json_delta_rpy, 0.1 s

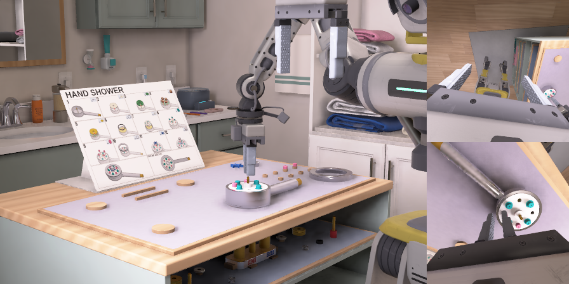R 113 -501 82, 0 0 -100, 36 93 0, 17. L 402 44 377, 0 0 -100, 0 -100 0, 110. Base. Camera 1066 803 442, -54 -83 -18, -84 54 0

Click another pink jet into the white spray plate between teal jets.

{"right": {"position": {"x": -18.4, "y": -12.2, "z": 0.4}}}
